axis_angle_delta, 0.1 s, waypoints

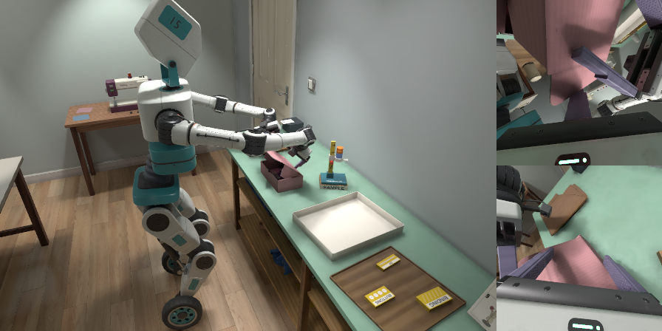R 567 -36 108, -11 70 -71, 68 -46 -56, 125. L 438 -75 182, -39 -88 -29, 78 -48 40, 0. Base. Camera 87 -1450 896, 18 85 -49, 98 -21 -2

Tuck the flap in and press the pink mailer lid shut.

right position: -0.5 0.1 -0.4; rotation: -0.11 0.97 0.22 1.4; gripper: 12.4
left position: 0.7 0.2 -1.7; rotation: 0.38 -0.87 -0.33 9.1
base: 0.0 0.0 0.0
